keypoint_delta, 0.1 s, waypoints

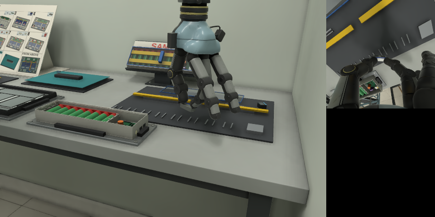R 66 202 637, 0 100 3, 59 2 -81, 16, tips 0 -21 176, 30 113 166, 0 19 179, -30 113 166. Base. Camera 269, 1 34 94, 100 -2 0

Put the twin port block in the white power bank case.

R418480457525500498483500514t500503500i500500500m500495499r500500500 B500500500
